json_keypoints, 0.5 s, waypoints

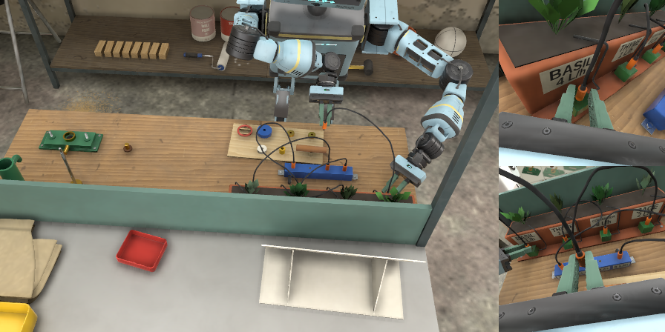R 512 47 190, 86 1 -50, 2 -100 1, 12. L 690 274 56, 64 -60 -48, -69 -73 0, 22. Base. Camera 1728 -90 1398, -64 -6 -77, -9 100 -1
{"right": {"points": [408.2, 45.5, 250.5, 511.7, 63.0, 190.3, 512.3, 31.3, 190.4]}, "left": {"points": [613.5, 346.8, 112.9, 675.9, 259.2, 55.7, 704.7, 289.6, 55.9]}, "base": [0.0, 0.0, 0.000]}

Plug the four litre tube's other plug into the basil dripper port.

{"right": {"points": [412.1, 45.2, 249.8, 515.6, 56.9, 189.5, 516.0, 36.8, 189.6]}, "left": {"points": [592.3, 367.9, 136.8, 654.0, 281.7, 77.1, 682.1, 311.3, 77.3]}}
